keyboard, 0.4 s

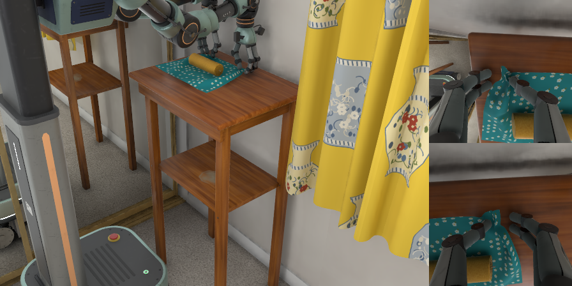R 109 647 1599, 2 100 -2, 63 -3 -77, 30, tips 0 -24 145, 12 23 146, -12 23 147. L -16 647 1749, -1 100 1, 63 2 -78, 30, tips 0 24 146, 12 -23 147, -12 -23 147. Base. Camera 1569, 0 51 86, 100 -1 0

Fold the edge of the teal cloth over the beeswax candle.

R> f3 L> f4
